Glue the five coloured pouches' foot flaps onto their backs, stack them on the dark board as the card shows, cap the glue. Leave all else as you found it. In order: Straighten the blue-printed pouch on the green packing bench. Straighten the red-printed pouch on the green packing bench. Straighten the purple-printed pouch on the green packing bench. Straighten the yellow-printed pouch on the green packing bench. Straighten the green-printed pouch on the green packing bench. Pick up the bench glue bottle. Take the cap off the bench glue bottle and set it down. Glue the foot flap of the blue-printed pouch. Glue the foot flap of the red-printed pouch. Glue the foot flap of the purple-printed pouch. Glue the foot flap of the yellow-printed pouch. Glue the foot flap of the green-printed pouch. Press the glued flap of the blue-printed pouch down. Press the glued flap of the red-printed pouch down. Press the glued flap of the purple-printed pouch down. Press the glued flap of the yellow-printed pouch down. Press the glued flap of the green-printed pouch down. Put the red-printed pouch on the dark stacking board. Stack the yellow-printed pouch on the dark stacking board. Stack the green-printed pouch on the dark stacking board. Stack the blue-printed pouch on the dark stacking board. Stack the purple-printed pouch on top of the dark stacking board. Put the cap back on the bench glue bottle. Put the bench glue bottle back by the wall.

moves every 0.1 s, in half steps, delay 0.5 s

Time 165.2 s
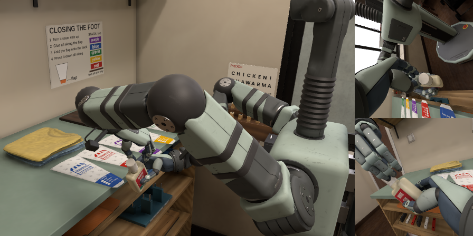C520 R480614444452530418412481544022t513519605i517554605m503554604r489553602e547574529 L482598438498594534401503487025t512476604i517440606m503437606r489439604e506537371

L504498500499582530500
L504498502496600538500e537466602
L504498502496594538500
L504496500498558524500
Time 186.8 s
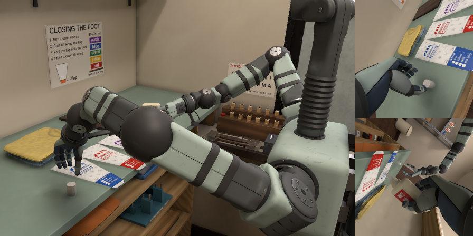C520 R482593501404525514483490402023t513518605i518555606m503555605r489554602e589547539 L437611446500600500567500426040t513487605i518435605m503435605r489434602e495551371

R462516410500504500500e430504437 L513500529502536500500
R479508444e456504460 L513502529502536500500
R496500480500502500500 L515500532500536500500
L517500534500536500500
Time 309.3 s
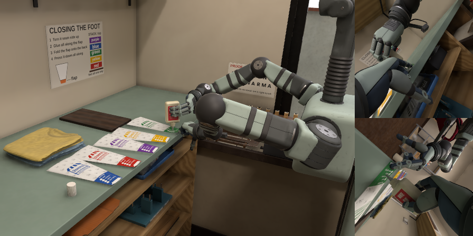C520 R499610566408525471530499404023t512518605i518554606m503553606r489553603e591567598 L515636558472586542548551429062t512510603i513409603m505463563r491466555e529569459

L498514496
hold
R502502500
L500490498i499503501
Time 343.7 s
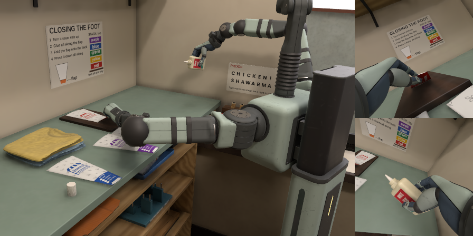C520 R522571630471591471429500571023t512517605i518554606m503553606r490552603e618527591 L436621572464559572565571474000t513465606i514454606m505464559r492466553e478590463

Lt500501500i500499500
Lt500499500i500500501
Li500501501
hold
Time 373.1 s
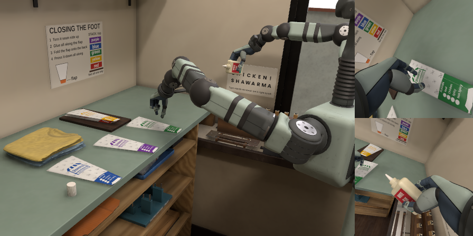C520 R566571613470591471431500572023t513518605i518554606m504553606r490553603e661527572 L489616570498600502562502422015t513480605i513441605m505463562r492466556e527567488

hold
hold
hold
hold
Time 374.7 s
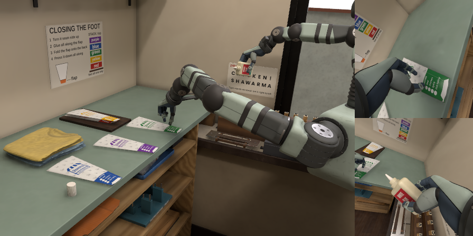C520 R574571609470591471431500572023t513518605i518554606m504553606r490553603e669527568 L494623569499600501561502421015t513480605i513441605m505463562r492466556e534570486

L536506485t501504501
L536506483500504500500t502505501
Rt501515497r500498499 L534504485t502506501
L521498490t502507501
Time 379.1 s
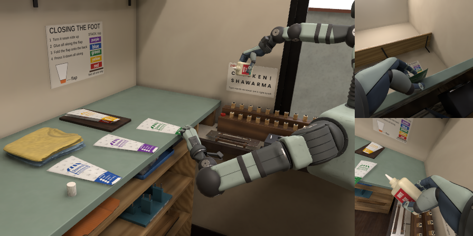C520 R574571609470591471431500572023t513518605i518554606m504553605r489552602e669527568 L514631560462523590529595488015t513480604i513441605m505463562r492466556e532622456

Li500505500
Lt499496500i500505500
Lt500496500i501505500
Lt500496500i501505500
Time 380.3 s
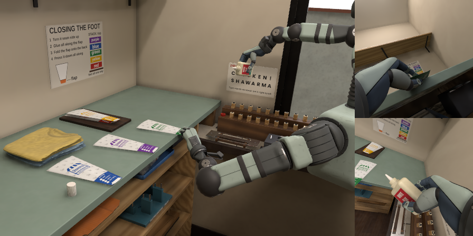C520 R574571609470591471431500572023t513518605i518554606m504553605r489552602e669527568 L514631560462523590529595488000t513469605i514455606m505463562r492466556e532622456

Lm500500498
Lr500500498
Lm500500498r500500498
hold
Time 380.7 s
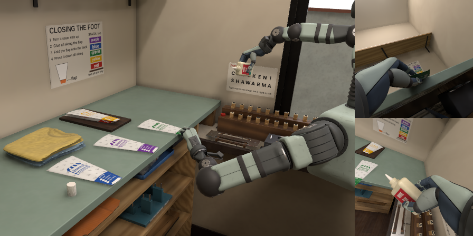C520 R574571609470591471431500572023t513518605i518554606m504553605r489552602e669527568 L514631560462523590529595488000t512467606i514456606m505463562r492466556e532622456

hold
L498468500498500496500m500500499
L494438501495500491500
L489418505495500487500
L483410506495500486500
L475400508493500485500
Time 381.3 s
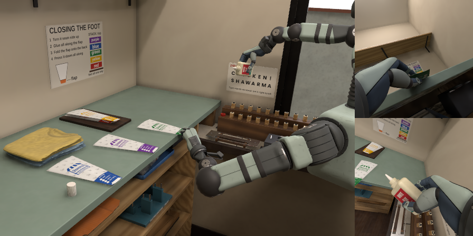C520 R574571609470591471431500572023t513518605i518554606m504553605r489552602e669527568 L514631560462523590529595488000t512468605i514456606m505463560r492466553e532622456

L469394511493500485500e486436477
L465394513495500486500e489442485
L460396514497500490500e493442491
L452400516496500496500e491448505
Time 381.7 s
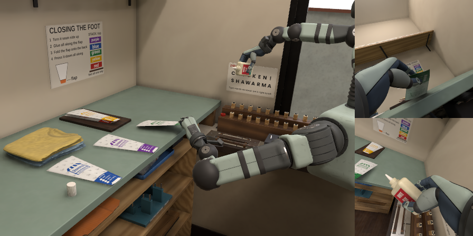C520 R574571609470591471431500572023t513518605i518554606m504553605r489552602e669527568 L512618561464528589536592485000t512468605i514456606m505463559r492466553e529615453

L446406515498500498500e495454512
L440414502e495460508
L429426485500502500500e500470498
L421446463500504500500e502480482
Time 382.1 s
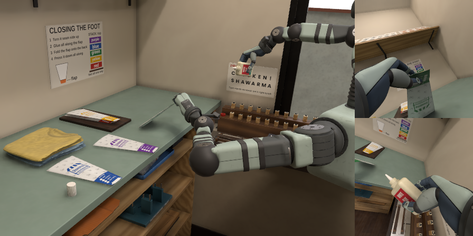C520 R574571609470591471431500572023t513518605i518554606m504553605r490552602e669527568 L505596564467535588545587482000t512468605i514456606m505463559r492466553e526601448

L422462449500504500500e502488474
L453480462
L485492485
hold
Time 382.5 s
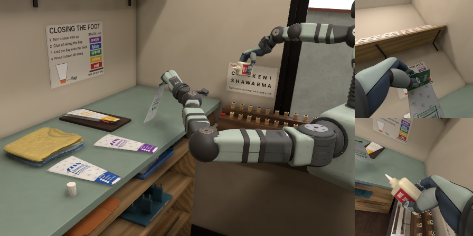C520 R574571609470591471431500572023t513518605i518554606m504553605r489552602e669527568 L492577566468536587546587481000t512468605i514456606m505463559r492466553e525591449

hold
hold
hold
hold
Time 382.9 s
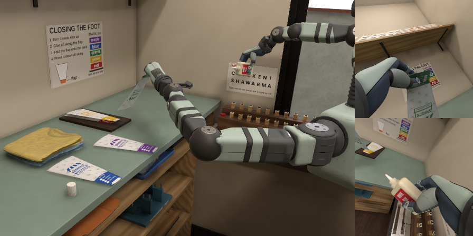C520 R574571609470591471431500572023t513518605i518554606m504553605r490552602e669526568 L479570559470537588546586480000t512468605i514456606m505463559r492466553e526588445

hold
hold
hold
hold
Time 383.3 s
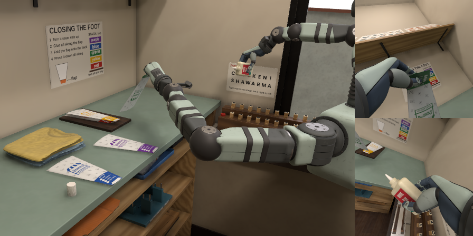C520 R574571609470591471431500572023t513518605i518554606m504553605r490552602e669526568 L479570559470537588546587480000t512468605i514456606m505463559r492466553e526588445

B501500500
B506502501
Rt500515497m499495498r500499500 B516506501
B527511502
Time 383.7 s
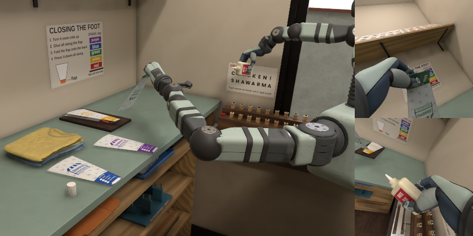C520 R574571609470591471431500572023t513518605i518554606m504553605r489552602e669526568 L479570559470537588546587480000t512468605i514456606m505463559r492466553e526588445

L494506503 B536514503
B543517504
B549519504
B551520504
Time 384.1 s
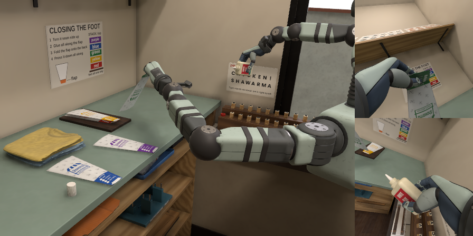C520 R573571610470591472431500572023t513518605i518554606m504553605r489552602e668526569 L478569559469536588546587480000t512468605i514456606m505463559r492466553e525588445

B550519505
B548518505
B544517504
B538515503
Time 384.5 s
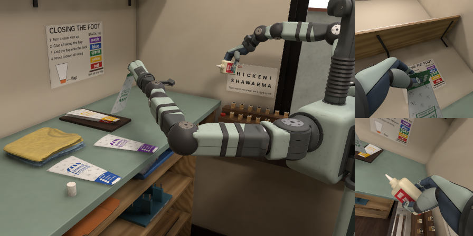C520 R555572617470591471430500572023t513518605i518554606m503553605r489553603e653526575 L460570565469537588546586480000t512468605i514456606m505463559r492466553e511588451

B529511502
B519507501
B508503501
hold
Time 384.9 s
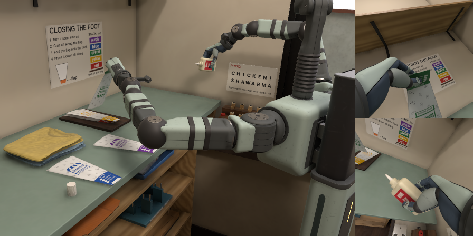C520 R532571625471591471429500571023t513518605i518554606m503553605r489553603e631526585 L438570572468537587546586481000t512468605i514456606m505463559r492466553e491588459

hold
hold
hold
hold
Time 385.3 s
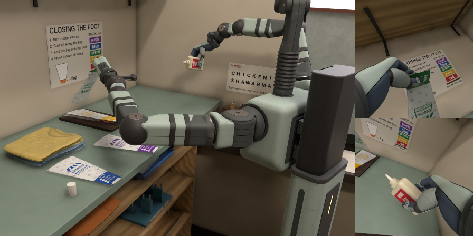C520 R520571630471591470429500570023t513518605i518554606m503553605r489553603e618526591 L426570576467537587547586481000t512468605i514456606m505463559r492466553e478588463

hold
hold
hold
hold
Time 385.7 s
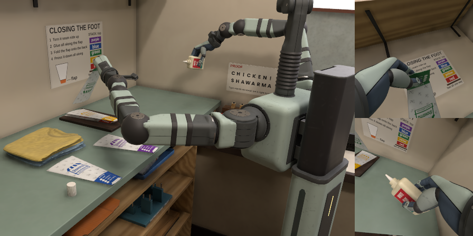C520 R521571629471591471429500570023t513518605i518554606m503553605r489553603e617526591 L427570576467536587546587481000t512468605i514456606m505463559r492466553e478588463

L487526507502502500500
L475556514504504498500
L476572516504504498500
L487570509
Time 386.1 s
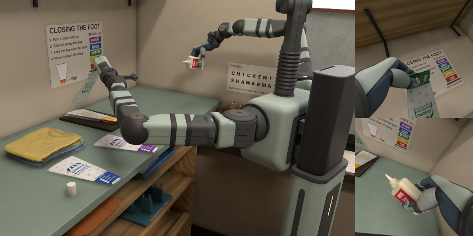C520 R521571629471591471429500570023t513518605i518554606m503553605r489553603e617526591 L427570576467537587546587481000t512468605i514456606m505463559r492466553e478588463

L510566499500500498500
L531562489499500494500
L544558484497500492500
L546558482497500492500e506526476
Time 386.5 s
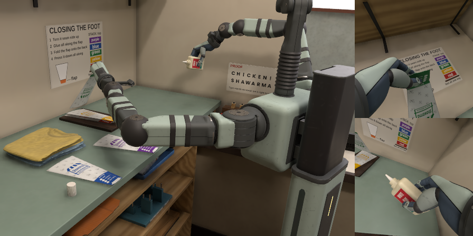C520 R521571629471591471429500570023t513518605i518554606m503553605r489553603e617526591 L423578578469535588547586482000t512468605i514456606m505463559r492466553e477590466

L541560486495500487500
L535564487493500485500
L529562491494500483500
L523558492496500484500
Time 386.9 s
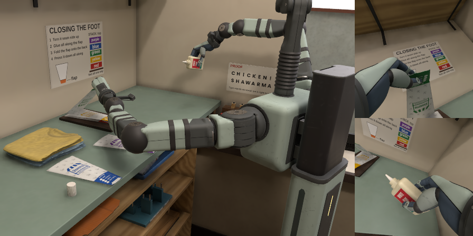C520 R521571629471591471429500570023t513518605i518554606m503553605r489553603e617526591 L426592577470537588550585482000t512468605i514456606m505463559r492466553e477595465

L521552494495502486500
L516544496495502486500
L508524497497500492500t501496498i501502499m500500501
Lt501501499i500498500m500500502r500500502
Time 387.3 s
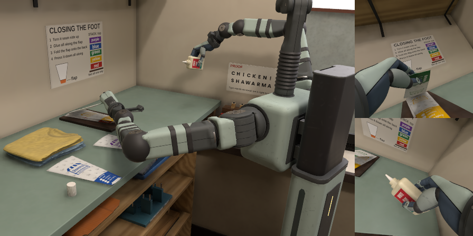C520 R521571629471591470429500570023t513518605i518554606m503553605r489553603e617526591 L435607574474543587558579478000t512468605i514456606m505463559r492466553e479599460

Lt500504500i499495500m500500503r500500503
Lt500504500i499494500m500500503
hold
Li500498500
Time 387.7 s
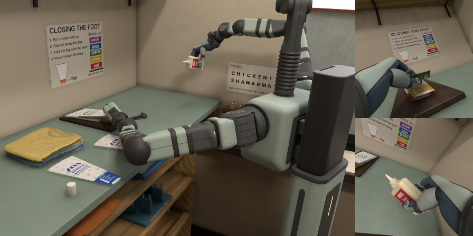C520 R521571629471591470429500570023t513518605i518554606m503553605r489553603e617526591 L438617573480548585566571476000t512468605i514456606m505463559r492466553e480601458

hold
hold
hold
L502500500493502485500t500502500i499498500
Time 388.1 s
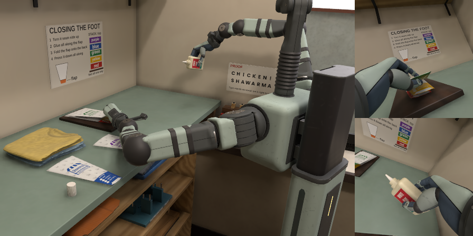C520 R521571629471591470429500570023t513518605i518554606m503553605r489553603e617526591 L438618573480548585566571475001t512471605i513451606m505463562r492466555e480601458

L500500500489504471500t500501500i500499500
L500498500487504467500t500503500i499497500
L500500498487504467500t500501500i500499500
L500502498485504466500t500504500i499496500
L498502500485504466500t501500500i500499500
L500502500485502466500t501503500i500496500
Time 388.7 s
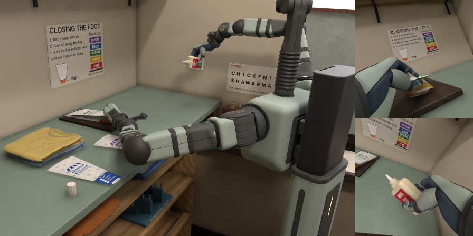C520 R521571629471591471429500570023t513518605i518554606m503553605r489553603e617526591 L438618573482551584569567474003t512472605i513450606m505463562r492466555e480600458

L502504498485502466500t500500499i500499500e494488520
L502504498485502466500t500504500i500496500
L502506500485500466500t500501500i500499500
L504504500485500466500t500504500i500497500
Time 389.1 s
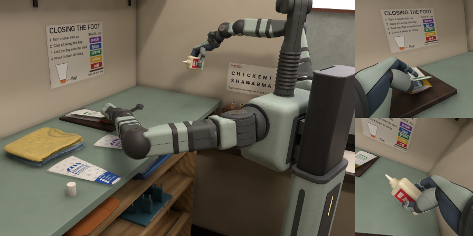C520 R521571629471591471429500570023t513518605i518554606m503553605r489553603e617526591 L438619573499561579582545466007t512474605i513447606m505463562r492466555e479595458

L504504498487500469500t500501500i500499500
L506502499492500481500t500504500i500496500
L506500497t500501500i500499500
L508498497t500504500i500496500
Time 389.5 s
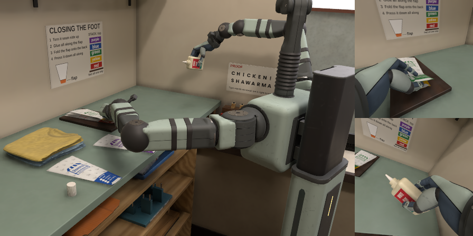C520 R521571629471591471429500570023t513518605i518554606m503553605r489553603e617527591 L439621572517568572590519460010t513476604i513445606m506463562r492466555e478592462

L508498497t500501500i500499500
L508498497t500504500i500496500
L506498497500500502500t500507500i500494500
Lt500510500i499491500
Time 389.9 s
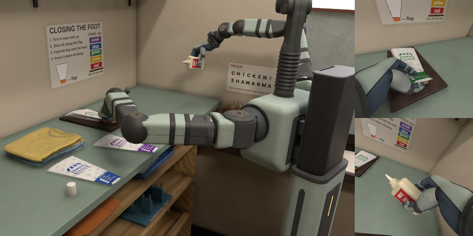C520 R521571629471591471429500570023t513518605i518554606m503553605r489553603e617527591 L439622572531569566592496460014t513479604i513442606m506463562r492466555e477588467

hold
Rt499515497m501495498 Li500496500
L504496498t501500500i500500499
L504486498502500502500t500502500i500497500
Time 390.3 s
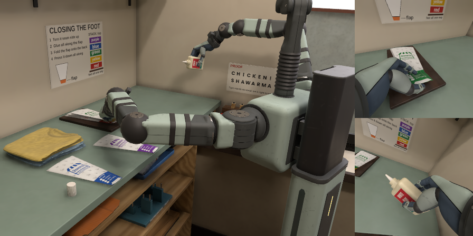C520 R521571629471591471429500570023t513518605i518554606m503553605r489553603e617527591 L441622572531569565592496460018t512482604i513439606m505463562r492466555e477588466

L504468498503500506500t500501500i500498500
L500438496t500505500i500495500
L497420494t500508500i500493500
L498444496t500507500
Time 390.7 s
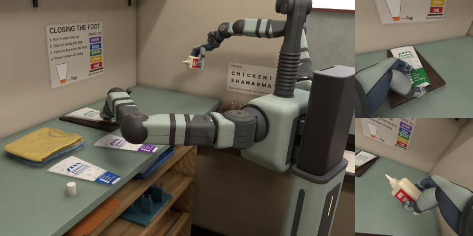C520 R521571629471591471429500570023t512518605i518554606m503553605r489553603e617527591 L441622572531569565592497460032t512491605i512430606m505463562r492466555e477588466

Rt501515497 L500480498
hold
hold
hold
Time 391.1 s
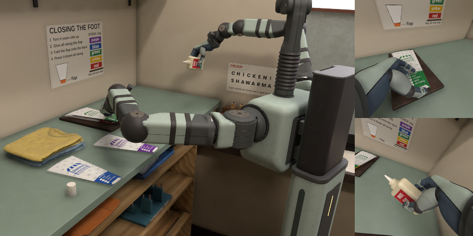C520 R521571629471591471429500570023t511517605i518554606m503553605r489553603e617527591 L441615571529569566592500460035t512493605i512428605m505463562r492466555e477586465

L507500509493510509500e496504520
L510504517486520517500t500496500i500503500e497494530
L512506521484524519500t500495500i500504500e499486534
Rt502515497 L510504521484524519500i500504500e498488540
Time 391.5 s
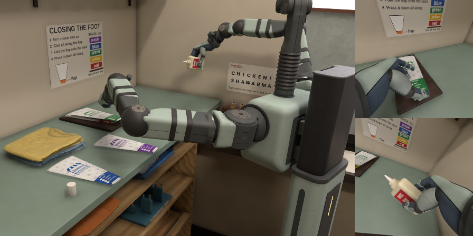C520 R521571629471591470429500570023t512517605i518554606m503553605r489553603e617527591 L440608571529569566592500460045t513500605i512422606m505463562r492466555e478583466

L510502519484524519500t500496500i500504500
L512504517484524519500t500498500i500502500m500500499r500500499
L512504519484524521500t500501500i501500500m499500500r500501500
L512504521484524519500t500498500i500503500r500500501
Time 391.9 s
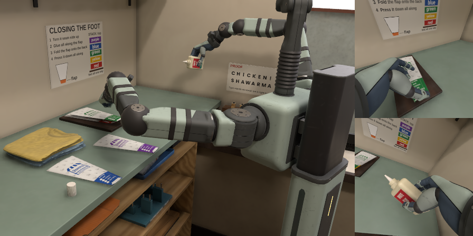C520 R521571629471591471429500570023t512517605i518554606m503553605r489553603e617526591 L441609572530574561588503453044t513499605i512422606m505463562r492466555e477582469

L510504521484524519500t500496500i500504500r500500501
L510504519484524519500i500504500
L512504517484524519500t500496500i500504500m501500500
L514504519484524521500t500496500i500504500
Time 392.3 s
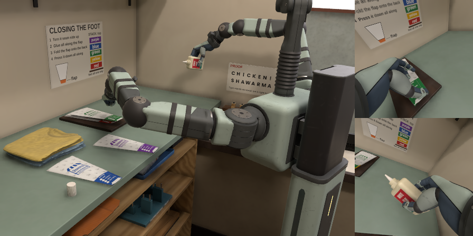C520 R521571629471591471429500570023t512517605i518554606m503553605r489553603e617526591 L443610576528584546577508437036t512494604i512427606m505463562r492466555e477579476

L514506519484524521500t500496500i500505500
L512506519484524519500t500496500i500505500
L512506519484524519500t500496500i500505500
L512506519484524519500t500496500i500505500
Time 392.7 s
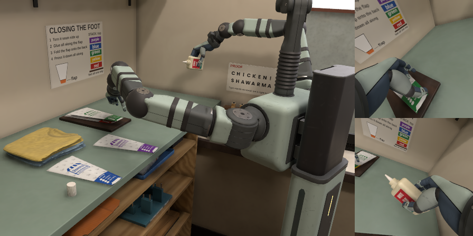C520 R521571629471591470429500570023t512517605i518554606m503553605r489553603e617526591 L444612580523592531563510423032t513491605i513431606m505463562r492466556e478575485

L512504517484524519500t500496500
L513504515486522517500t500496500
L509502509491514511500i500504499r500500499
L504500502m500500498r500500498
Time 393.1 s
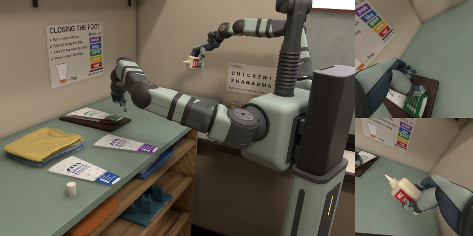C520 R521571629471591471429500570023t512517605i518554606m503553605r489553603e617526591 L446614584513598516546508412025t513487605i513436606m506463562r492466556e481571494

Lt499500500i500501500m499500500r500500499
Lt500499500i500498501m500500501
Lm500500501r500500501
Li500499500 B495504505
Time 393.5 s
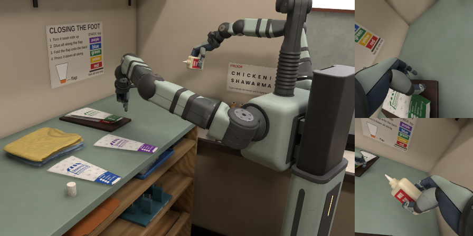C520 R521571629471591470429500570023t512517605i518554606m503553605r489553603e617526591 L448615588501600503529503404018t513483605i513441606m506463562r492466556e485567503

B485510513
B474517522
B465522530
B457527538
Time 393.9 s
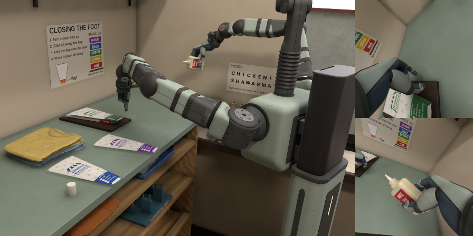C520 R521571629471591470429500570023t512517605i518554606m503553605r489553603e617526591 L448616588500600502527502404016t513481605i513442606m505463562r492466555e485567504

B451531543
B447534546
Rt503515497m500496498r500498499 B445534548
B446534548
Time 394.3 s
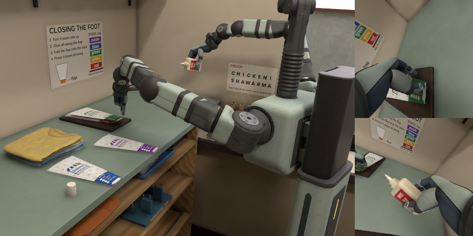C520 R517572617472591469426500567023t512517605i518554606m503553605r489553603e616526585 L446616573500600501532501405016t513480605i513441605m505463562r492466555e487567493

B449532545
B454529540
B461525534
Rt500515497r499500500 B470519526
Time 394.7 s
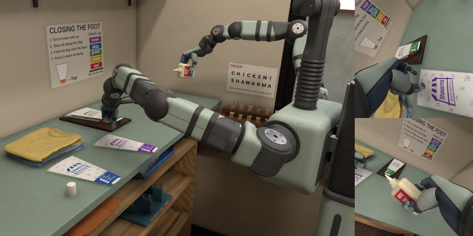C520 R509571580477591466417500556023t512517605i518554606m503553605r489553603e612526563 L445616527499600502544502410016t513480605i513441605m505463562r492466555e495567455

B480513518
B490506509
hold
hold
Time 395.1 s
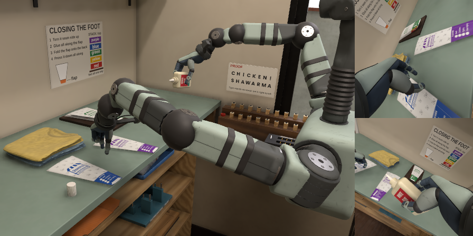C520 R506571542481591463411500545023t514517605i518554606m503553605r489552602e610526538 L450616481499600502555502417016t513480605i513441605m505463562r492466555e509567416

hold
hold
hold
hold
